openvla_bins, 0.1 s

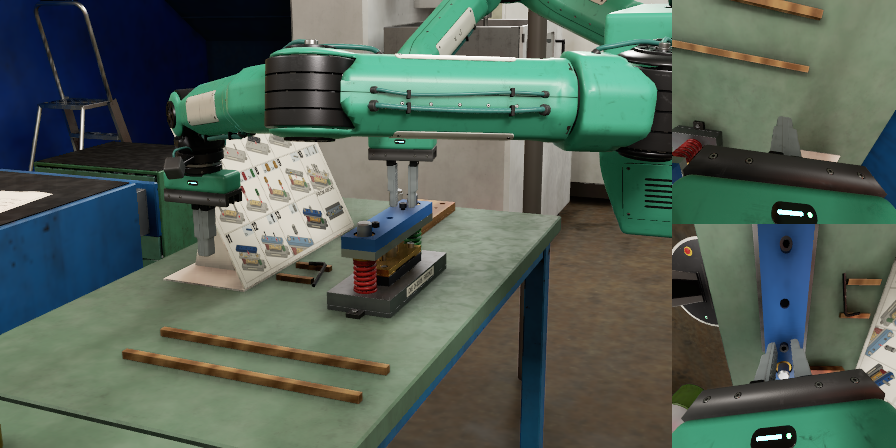R 117 -42 1555, 3 96 27, -97 -4 25, 21. L -200 36 1378, 2 97 26, -90 -9 43, 0. Base. Camera 513, -3 -96 -26

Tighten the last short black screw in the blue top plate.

128 129 128 126 92 117 49 128 128 128 128 128 128 0 128 128 128
